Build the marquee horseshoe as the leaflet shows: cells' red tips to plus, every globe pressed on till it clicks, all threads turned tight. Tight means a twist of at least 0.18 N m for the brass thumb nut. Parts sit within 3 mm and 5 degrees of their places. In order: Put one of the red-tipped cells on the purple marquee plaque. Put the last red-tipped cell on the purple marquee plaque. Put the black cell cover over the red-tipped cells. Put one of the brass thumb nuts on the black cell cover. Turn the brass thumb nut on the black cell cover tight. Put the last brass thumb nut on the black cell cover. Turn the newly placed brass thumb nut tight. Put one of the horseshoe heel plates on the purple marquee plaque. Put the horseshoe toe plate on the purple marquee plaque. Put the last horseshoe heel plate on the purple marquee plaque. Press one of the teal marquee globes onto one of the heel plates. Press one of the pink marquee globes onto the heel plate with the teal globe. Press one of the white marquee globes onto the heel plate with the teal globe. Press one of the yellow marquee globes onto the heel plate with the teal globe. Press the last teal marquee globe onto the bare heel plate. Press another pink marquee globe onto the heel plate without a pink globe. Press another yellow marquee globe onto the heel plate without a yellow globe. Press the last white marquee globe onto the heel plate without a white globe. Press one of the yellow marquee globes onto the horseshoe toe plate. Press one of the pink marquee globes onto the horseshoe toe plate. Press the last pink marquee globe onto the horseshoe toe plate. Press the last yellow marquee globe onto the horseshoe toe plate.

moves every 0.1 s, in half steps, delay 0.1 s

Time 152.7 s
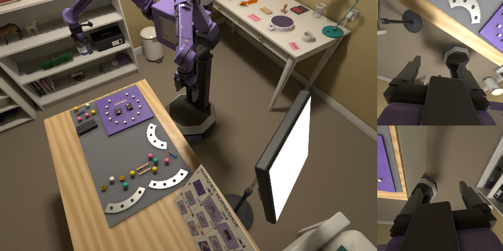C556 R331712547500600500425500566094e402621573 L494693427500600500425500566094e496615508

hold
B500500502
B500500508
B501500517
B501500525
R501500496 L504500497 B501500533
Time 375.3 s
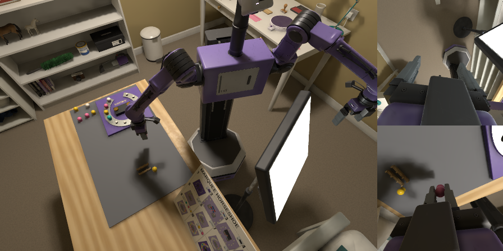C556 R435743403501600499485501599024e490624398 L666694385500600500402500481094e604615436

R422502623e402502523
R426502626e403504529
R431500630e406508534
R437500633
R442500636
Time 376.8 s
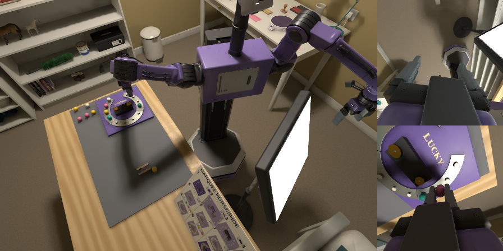C556 R405746480501600499485501599024e435644418 L666693385500600500402500481094e604615436

R499536520
R501522506
hold
hold
hold
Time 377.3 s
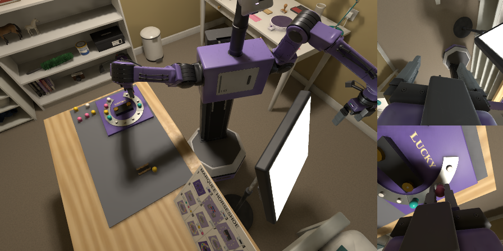C556 R404753486500600500485500599024e430650421 L666693385500600500402500481094e604615436

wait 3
R500502502
R503504504
R503508504
R502514502
R502518500
R500520500e492518501
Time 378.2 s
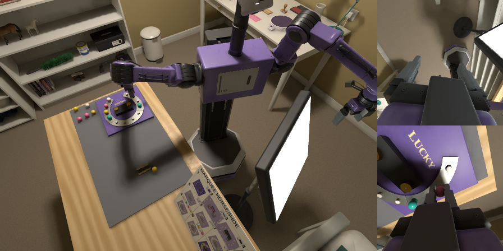C556 R404754486500600500485500599024e429651422 L666693385500600500402500481094e604615436

R500520500e491524497
R500526500e491526495
R500530500
R500522502
R500520502
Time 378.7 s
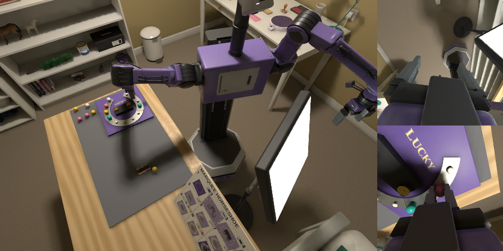C556 R405757486500600500485500599024e428655421 L666694385500600500402500481094e604615436

hold
R500510502
R500502500
R500498502
R500496502
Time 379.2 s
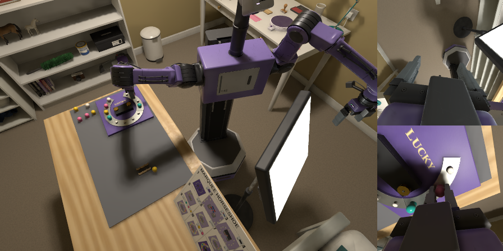C556 R405757486500600500485500599024e428655421 L666694385500600500402500481094e604615436

R500494502
hold
hold
R502498500500500500500
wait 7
R500500500500500500514
hold
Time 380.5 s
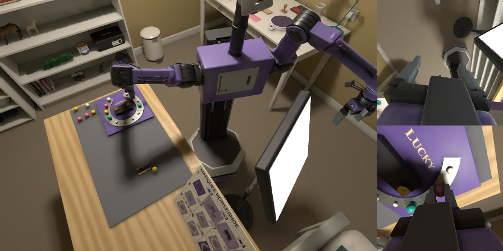C556 R404757486501600499485501599024e428655421 L666693385500600500402500481094e604615436

hold
hold
R500500500
R500490500
R500474502502500502500
R501454496
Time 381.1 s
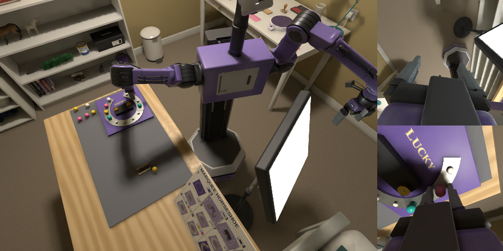C556 R404757486501600499485501599038e428655421 L666693385500600500402500481094e604615436

R506440485502500500503
R514442457500502500500
R525454423
R534472392500504500500
R540486375
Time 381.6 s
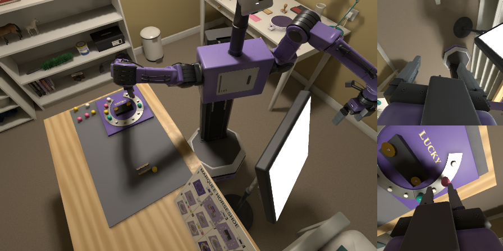C556 R406747480500600500486500599039e435647415 L666693385500600500402500481094e604615436

R543494368500504498500e590456428
R544498366500506498500e593464433
R546500366e598470439
R546500366498506498500e601472446
R547500368498506500500e604476454
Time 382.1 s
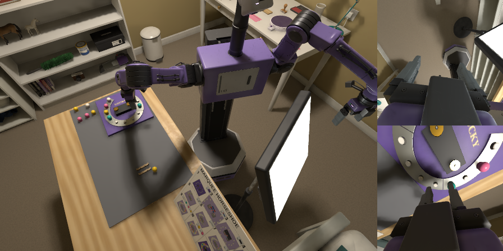C556 R414745456500600501489499599041e454637400 L666693385500600500402500481094e604615436

R547500368498506500500e607480460
R549500367500506500500
R549500367500506498500
R550500365498506498500e602492480
R551500367498506498500e599496485
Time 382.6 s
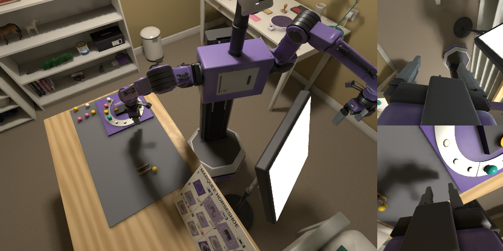C556 R423745428499600501493499600041e476633391 L666693385500600500402500481094e604615436

R551500367498506498500e595502488
R551500367498506500500
R550500365498506500500
R553500367498506498500e572512497
R553500367498506498500
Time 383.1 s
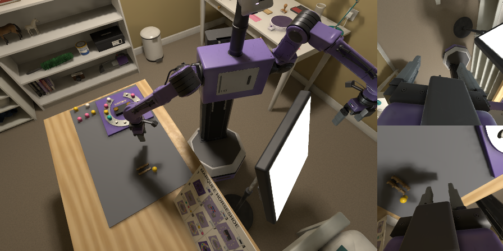C556 R434745398499600501498499600041e496634389 L666693385500600500402500481094e604615436

R555500366498506498500
R553508369498506498500e547524493
R552518377
R543532396498504498500
R533544422
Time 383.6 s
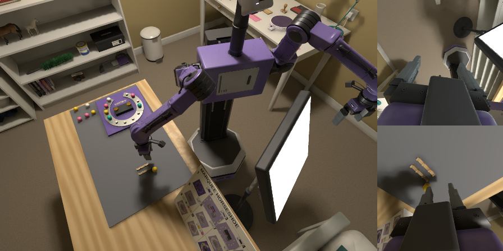C556 R445746372500600501502499600041e508638387 L666693385500600500402500481094e604615436

R521546450
R510540472
R504526487498500500500
hold
hold
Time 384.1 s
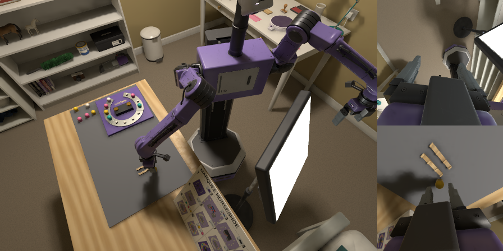C556 R450754361500600500503500600041e508644384 L666693385500600500402500481094e604615436

hold
hold
R500510500
R500520498e499516490
R500532498
R500538498
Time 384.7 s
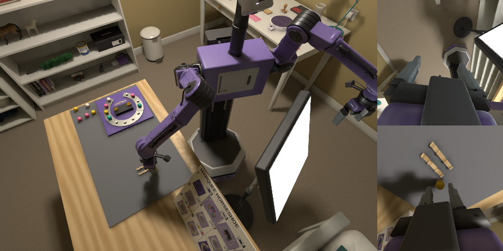C556 R450756361500600500503500600041e508645383 L666693385500600500402500481094e604615436

R500534500
R500526500
R500514500
hold
hold
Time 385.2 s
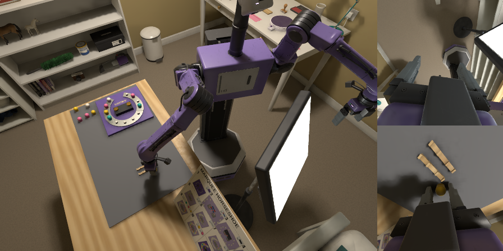C556 R450762360500600500503500600041e506649381 L666693385500600500402500481094e604615436

hold
R500500500500500500460
hold
hold
hold
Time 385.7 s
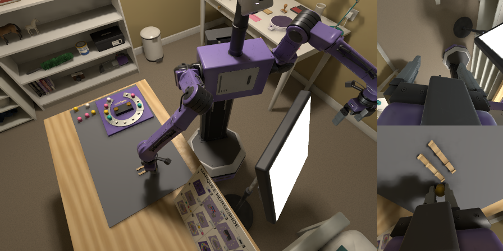C556 R450763360500600500503500600024e506649381 L666693385500600500402500481094e604615436

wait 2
R498486500
R498468502
R497436507e522466523
R493412517e525454533
R478406544
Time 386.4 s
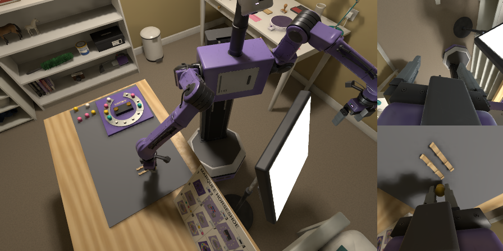C556 R449758361500600500503500600024e507646382 L666693385500600500402500481094e604615436

R465418574
R453446602
R445470620e466466517
R443488628e455478507
R445496632e446484502
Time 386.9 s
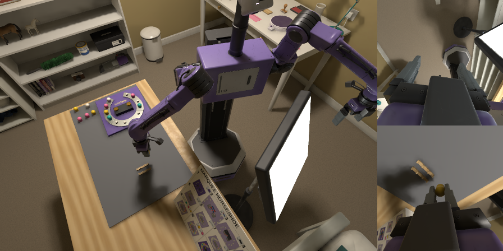C556 R441743378500600499503501600024e506635389 L666693385500600500402500481094e604615436

R448500635e436484502
R448502637e426486505
R448502637e420490506
R450502639e414494509
R452500639e409496512
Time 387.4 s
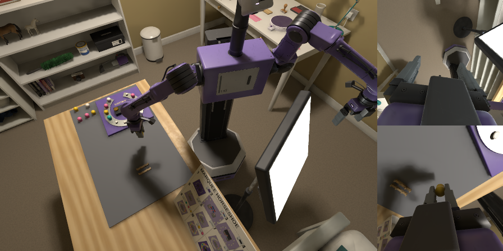C556 R430743406501600499503501600024e492632390 L666694385500600500402500481094e604615436

R456500640e403500517
R459500642e398504521
R461502643e397510528
R463502643e394514534
R463500643e395518542
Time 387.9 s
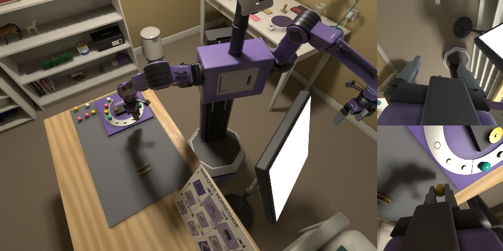C556 R422743435501600499503501600024e471631395 L666694385500600500402500481094e604615436

R465500645e396522548
R469502644e397528556
R473510640e400536560
R475522631e404542563
R481538604e416548559
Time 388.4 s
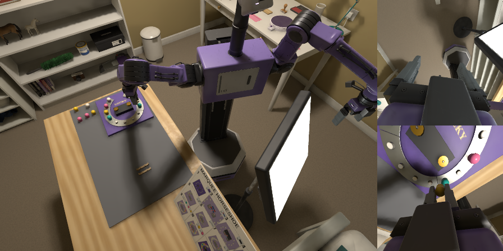C556 R415744464501600499503501600024e449636405 L666693385500600500402500481094e604615436

R487548577
R492546544
R495536521
R499522506
hold
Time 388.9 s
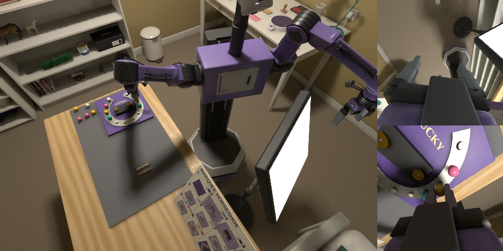C556 R413752476501600500503500600024e436644415 L666693385500600500402500481094e604615436

hold
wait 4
R500502502500500502500
R503504504
R502510502
R502514502
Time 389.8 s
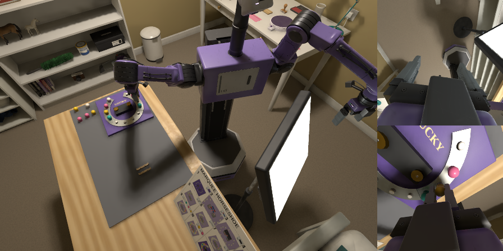C556 R413753477500600500503500600024e436645416 L666693385500600500402500481094e604615436

R500518500
R500520500
R500522500
R500528500
R498524502
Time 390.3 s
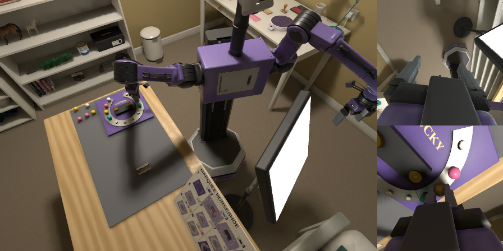C556 R414756476499600500503500600024e434646417 L666694385500600500402500481094e604615436

R500522502
hold
R500520502
R500512502
R500502502
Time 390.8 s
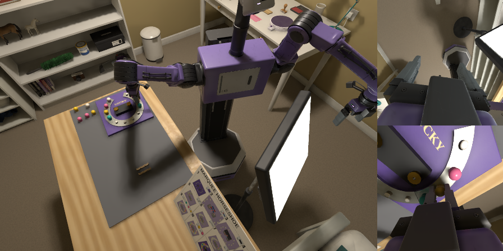C556 R413757476498600500503500600024e433647417 L667694385499600500402499481094e604615436

R500498502
R500496502
hold
hold
hold
R500496502502500500514
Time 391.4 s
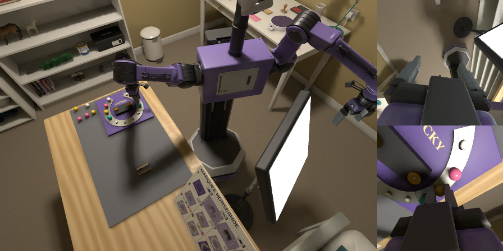C556 R413757476499600499503501600024e434646417 L666693385500600500402500481094e604615436

hold
hold
hold
R500494500
R500480500
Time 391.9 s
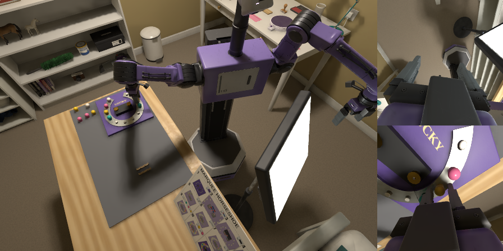C556 R413757477499600500503500600038e434646417 L666693385500600500402500481094e604615436

R495462497
R487446494
R463444483
R429454472
R399470459
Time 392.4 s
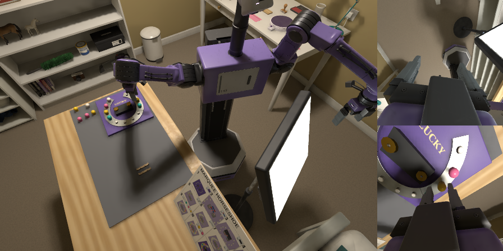C556 R410748475499600500503500600038e437643414 L666694385500600500402500481094e604615436

R381486451
R375494448e482528501
R373498448
R375500448
R379500450
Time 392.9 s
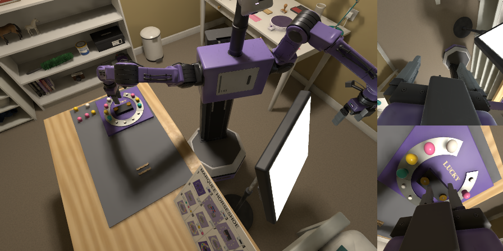C556 R388745466500600500503500600038e436646414 L666693385500600500402500481094e604615436

R390500454498502502500
R407500461
R429500470
R452500479
R472500488
